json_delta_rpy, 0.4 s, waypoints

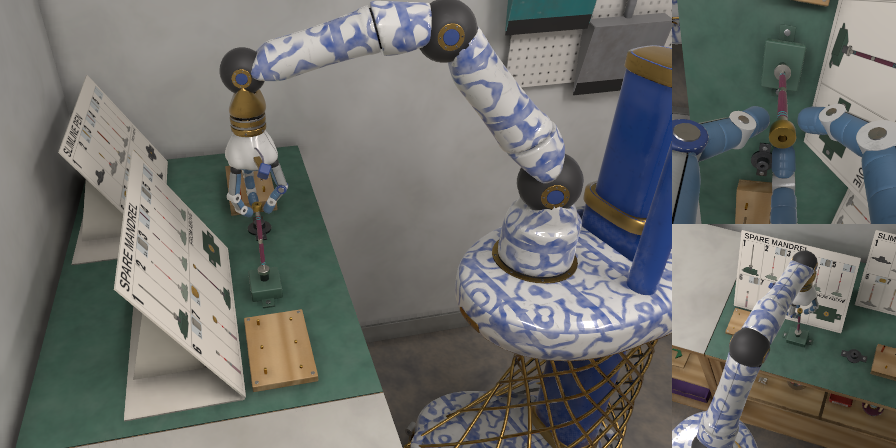R 543 -213 200, 1 0 -100, 83 -55 0, 24, tips 0 -21 147, 17 10 146, -17 10 147. Camera 790 715 797, -33 -76 -56, -91 41 -2

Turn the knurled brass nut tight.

{"arm": {"position": {"x": 0.0, "y": -0.3, "z": 0.2}, "rotation": {"roll": -0.1, "pitch": -0.3, "yaw": 42.3}, "grip": 0.11, "thumb": {"thumb_x": 0.0, "thumb_y": 6.0, "thumb_z": 0.0}, "index": {"index_x": -4.0, "index_y": -2.0, "index_z": 1.0}, "middle": {"middle_x": 5.0, "middle_y": -3.0, "middle_z": 0.0}}}
